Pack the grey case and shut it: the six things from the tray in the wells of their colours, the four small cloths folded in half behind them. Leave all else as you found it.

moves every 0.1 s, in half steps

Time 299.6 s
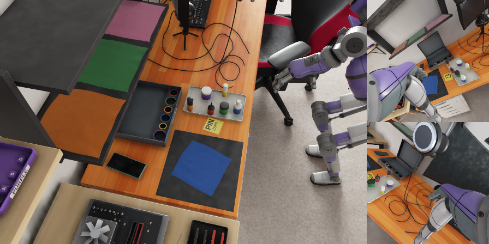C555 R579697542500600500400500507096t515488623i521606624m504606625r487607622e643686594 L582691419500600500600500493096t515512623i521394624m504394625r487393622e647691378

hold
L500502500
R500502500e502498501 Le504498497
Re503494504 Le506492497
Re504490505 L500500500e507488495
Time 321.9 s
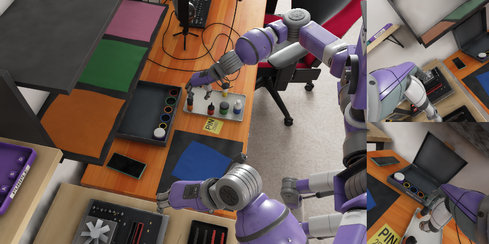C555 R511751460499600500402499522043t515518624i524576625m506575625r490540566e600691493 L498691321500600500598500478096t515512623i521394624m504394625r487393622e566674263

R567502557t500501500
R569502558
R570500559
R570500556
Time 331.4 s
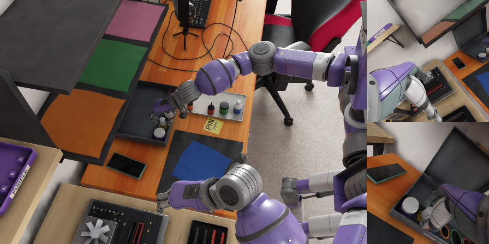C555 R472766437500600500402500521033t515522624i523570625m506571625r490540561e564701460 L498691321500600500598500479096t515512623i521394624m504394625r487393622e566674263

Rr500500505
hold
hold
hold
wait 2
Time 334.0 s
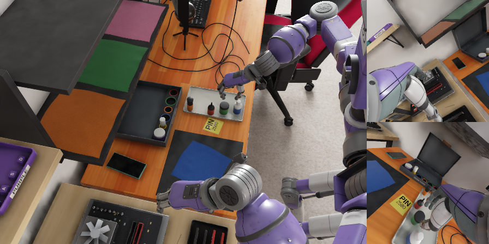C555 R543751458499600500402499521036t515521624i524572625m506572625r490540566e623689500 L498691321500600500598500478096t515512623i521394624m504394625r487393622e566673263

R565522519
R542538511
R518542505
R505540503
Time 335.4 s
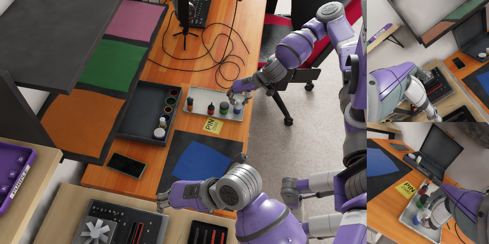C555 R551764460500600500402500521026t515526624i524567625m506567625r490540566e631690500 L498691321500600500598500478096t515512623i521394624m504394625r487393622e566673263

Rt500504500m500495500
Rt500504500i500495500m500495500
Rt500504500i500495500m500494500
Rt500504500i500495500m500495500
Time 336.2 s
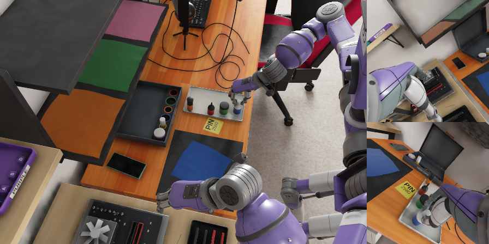C555 R551763460500600500402500521013t515531624i524558626m507558626r490540566e631690500 L498691321500600500598500479096t515512623i521394624m504394625r487393622e566673263

Rt501515496i499496498m499494497r500500497
Rt501511498i499496499m500496499
Rm500495498r500500497
Ri499494498r500500497
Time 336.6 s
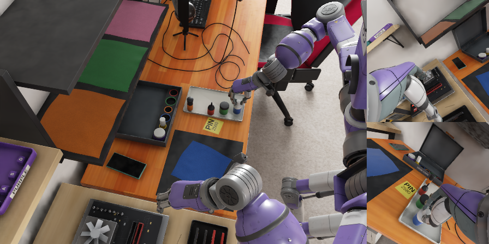C555 R551763460500600500402500521010t515534624i524560626m506558625r490540563e631690500 L498691321500600500598500479096t515512623i521394624m504394625r487393622e566673263

Rt501509497
R500500500t501510497r500500497
hold
R500494500t501511496r500501497
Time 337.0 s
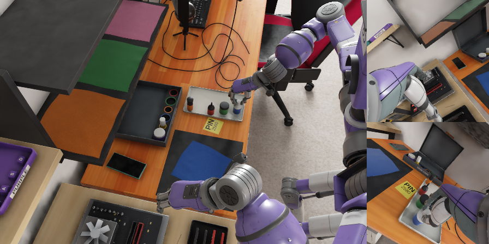C555 R551763460500600500402500521010t515533624i524559625m506558625r490540559e631690500 L498691321500600500598500479096t515512623i521394624m504394625r487393622e566673263

R500482500
R500462500
R500440500i498494498m500494498r500501499
R496424500t501511497
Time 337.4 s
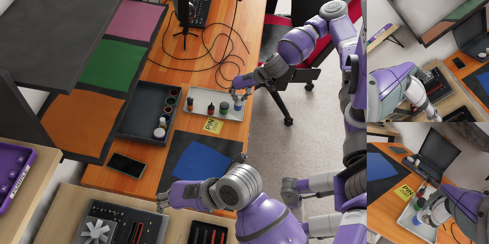C555 R551756460500600500402500522010t515534624i524559625m506558625r490541557e634688500 L497691321500600500598500479096t515512623i521394624m504394625r487393622e566673263

R490414497t501512497i498493498r500501499
R473422495t501513496r500501499
R446446491e446490503
R424472488i499493497e421496498
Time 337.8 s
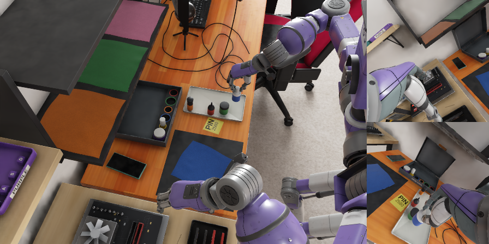C555 R545740459500600500402500521010t515534624i523559626m506558625r490543556e629685500 L498691321500600500598500479096t515512623i521394624m504394625r487393622e566674263

R415488485
R416500483
R413500484
R413500484
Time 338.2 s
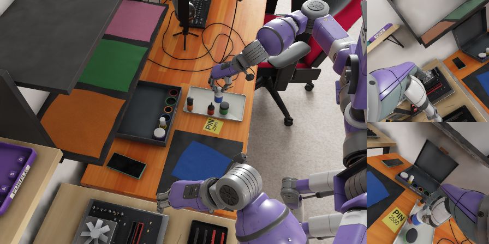C555 R529739456501600500402501521010t515534624i524559625m506558625r490543556e610686497 L498691321500600500598500479096t515512623i521394624m504394625r487393622e566674263

R413500484
R415500485
R416500486
R415500485
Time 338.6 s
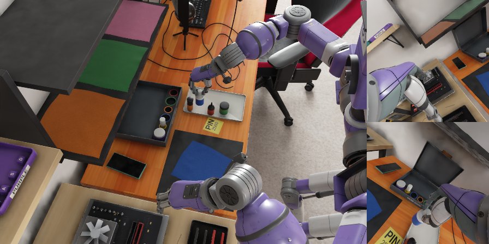C555 R507739453501600500402501521010t515534624i524559625m506558625r490543556e594687491 L498691321500600500598500479096t515512623i521394624m504394625r487393622e566674263

R413500484e432498458
R415498485e437494457
R413498484
R416508486
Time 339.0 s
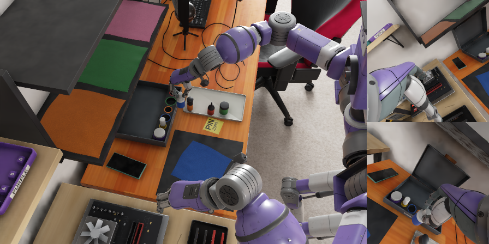C555 R488739449501600500402501521010t515534624i524559625m506558625r490543556e579687481 L498691321500600500598500479096t515512623i521394624m504394625r487393622e566674263

R421522486
R441534491
R466542495
R488548500
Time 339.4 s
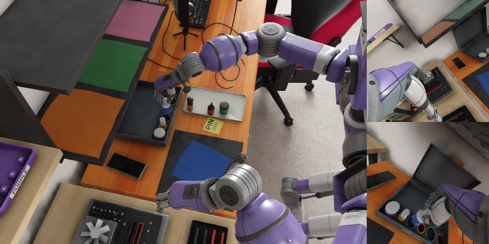C555 R476744447501600500402501521010t515534624i524559625m506558625r490543556e569691470 L497691321500600500598500479096t515512623i521394624m504394625r487393622e566674263

R495548502
R496538500
hold
R500504500
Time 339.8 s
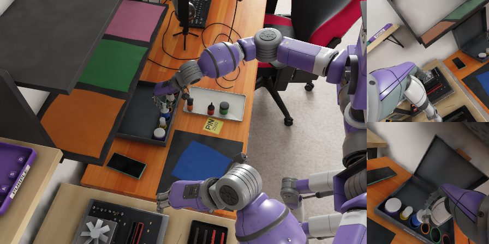C555 R474753447500600500402500521010t515534624i524559625m506558625r490543556e568694469 L497691321500600500598500479096t515512623i521394624m504394625r487393622e566674263

hold
hold
R502502501
R502506501
R501508503
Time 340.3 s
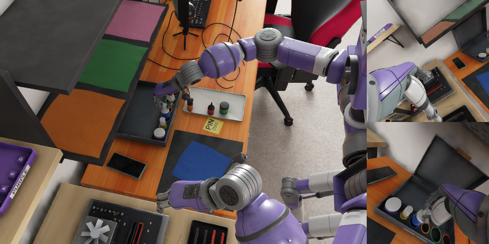C555 R475754447500600500402500521010t515534624i524559625m506558625r490543556e569695469 L498691321500600500598500479096t515512623i521394624m504394625r487393622e566674263

R499508502
R500510500t500513496m500494497
R500514500
R500516500
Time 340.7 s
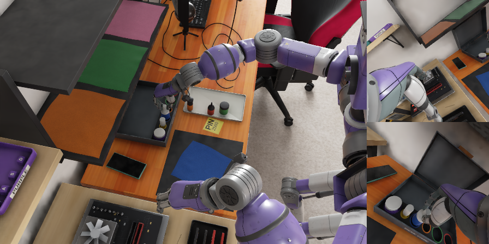C555 R475756448500600500402500521010t515534624i524559625m507558625r490543556e569696469 L498691321500600500598500479096t515512623i521394624m504394625r487393622e566674263

R500516500
R502514501
R502514501
R500514500
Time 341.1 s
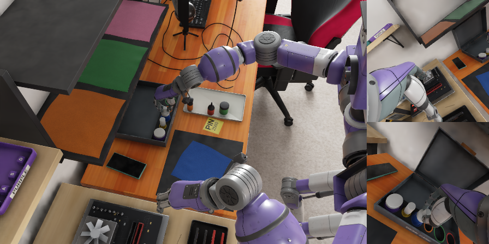C555 R475759448500600500402500521010t515534624i524559625m507558625r490543556e569697468 L498691321500600500598500479096t515512623i521394624m504394625r487393622e566674263

R500516500
R500514500
R500514500
hold
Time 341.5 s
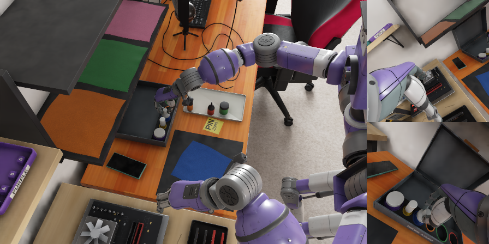C555 R475763448500600500402500521010t515534624i524559625m507558625r490543556e569699467 L498691321500600500598500479096t515512623i521394624m504394625r487393622e566674263

hold
R500500500
hold
Rt500510497i499495498m499495498
Rt500503499i500498499m500498499
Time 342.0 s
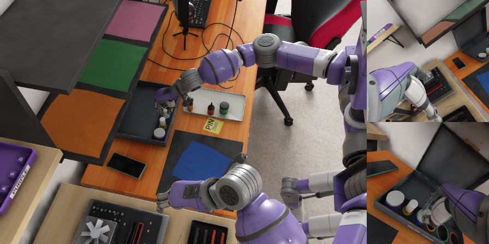C555 R475763448500600500402500521010t515534624i524559625m506558625r490543556e569699467 L498691321500600500598500479096t515512623i521394624m504394625r487393622e566674263

Rt500499500i500501500m500501500
Rt500499500i500501500
Rt500498500i500502500m500502500
Rt500498500i500502500m500503500
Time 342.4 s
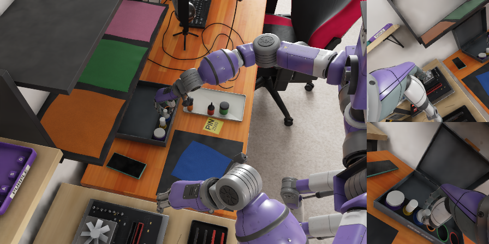C555 R475763448500600500402500521015t515531624i524561625m507560625r490543556e569699467 L498691321500600500598500479096t515512623i521394624m504394625r487393622e566674263

Rt500494500i500506500m500508500r500499502
Rt500494500i500507500m500509500r500499505
Rr500499505
Ri500503500r500499505
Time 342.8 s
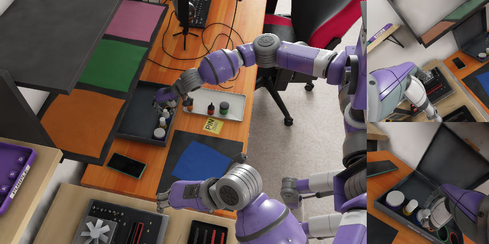C555 R475763448500600500402500521028t515525624i524568625m507569625r490542560e569699467 L498691321500600500598500479096t515512623i521394624m504394625r487393622e566674263

Rr500499505
Rr500499505
hold
hold
hold
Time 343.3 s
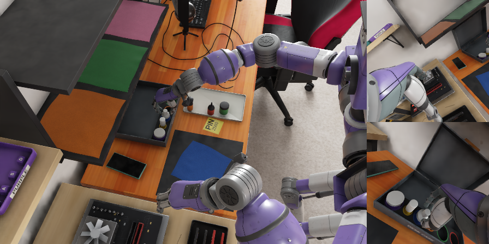C555 R475763448500600500402500521029t515525624i524569625m507569625r490540566e569699467 L498691321500600500598500479096t515512623i521394624m504394625r487393622e566674263

hold
R500480500
R500464500
R500466500
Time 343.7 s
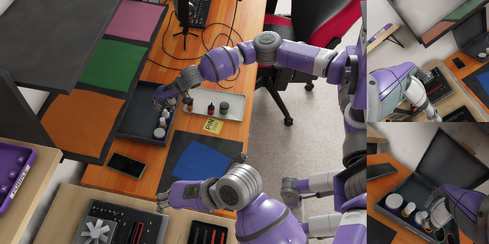C555 R475758448500600500402500521029t515525624i524569625m507569625r490540566e569697468 L498691321500600500598500479096t515512623i521394624m504394625r487393622e566674263

R504476502t500497500i500503500m500503500
R515472510t500492500i500509500m500508500
R534468521
R558478536
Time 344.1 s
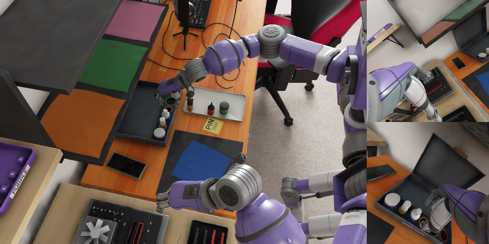C555 R480752451500600500402500521044t515518624i524577625m507576625r490540566e572694473 L497691321500600500598500478096t515512623i521394624m504394625r487393622e566674263

R574496547
R584504555
R580508553
R563522539
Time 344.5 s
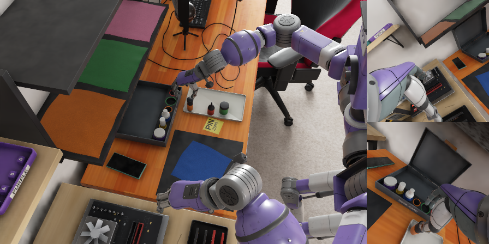C555 R497753462499600500402499522046t515517624i524578625m507577625r490540566e588693487 L498691321500600500598500478096t515512623i521394624m504394625r487393622e566674263

R538536523
R517540511
R505536503
R500532500
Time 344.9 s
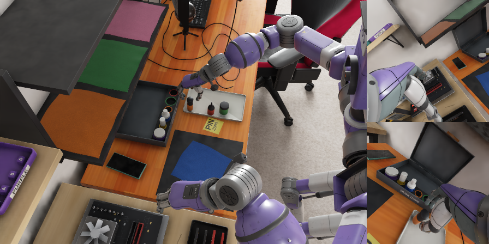C555 R501761464500600500402500521046t515517624i524578625m507577625r490540566e592696489 L497691321500600500598500479096t515512623i521394624m504394625r487393622e566674263

R500530500
R500528500
R498524499
R500514500
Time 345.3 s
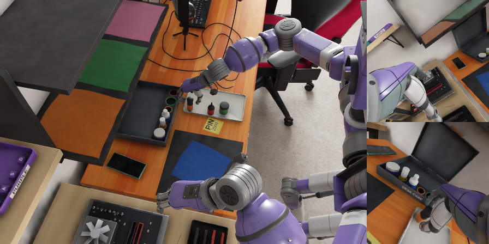C555 R501767464500600500402500521046t515517624i524578625m507577625r490540566e592698488 L498691321500600500598500479096t515512623i521394624m504394625r487393622e566674263

hold
hold
hold
Rt500505500i500496500m500495500
hold
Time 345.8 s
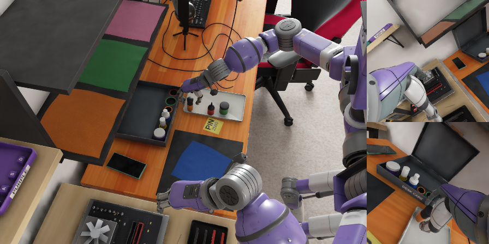C555 R501767464500600500402500521042t515519624i524576625m507575625r490540566e592699488 L498691321500600500598500479096t515512623i521394624m504394625r487393622e566674263

Rt500505500i500496500m500495500
Rt500504500i500496500m500495500
Rt500504500i500496500m500495500
Ri500496500m500495500
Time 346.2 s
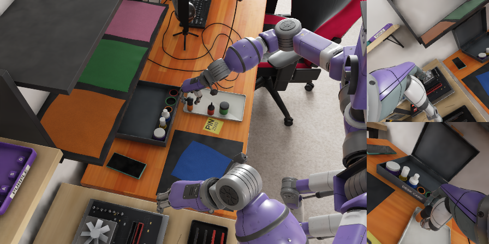C555 R501767464500600500402500521031t515524624i524571625m507569625r490540566e592699488 L498691321500600500598500479096t515512623i521394624m504394625r487393622e566674263

Rt500504500i500496500m500495500
Rt500504500i500496500m500495500
Rt500504500i500496500m500495500
Rt500504500i500496500m500495500
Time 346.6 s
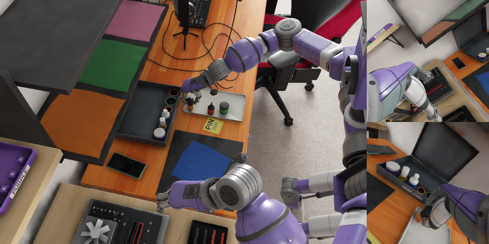C555 R501767464500600500402500521022t515528624i524566625m507564626r490540566e592699488 L498691321500600500598500479096t515512623i521394624m504394625r487393622e566674263

Rt500499500i500496501m500499500
Rt500499500i500496500
Ri500495500
Rt500502499i499498499m500498499
